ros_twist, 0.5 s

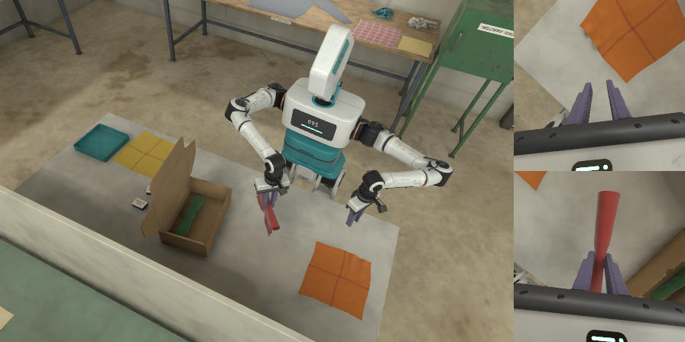R 500 -9 173, 0 0 -100, 69 -72 0, 21. L 388 323 177, 0 0 -100, 91 -42 0, 30. Base. Camera 1275 281 1327, -59 -28 -75, -49 87 7

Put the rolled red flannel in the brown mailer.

right_twist: {linear: {x: 0.089, y: -0.103, z: 0.028}, angular: {x: 0.01, y: 0.01, z: -0.58}}
right_gripper: {position: 0.013}
left_twist: {linear: {x: 0.000, y: 0.000, z: 0.000}, angular: {x: 0.00, y: 0.00, z: 0.00}}
left_gripper: {position: 0.030}
cmd_vel: {linear: {x: 0.000, y: 0.000}, angular: {z: 0.000}}
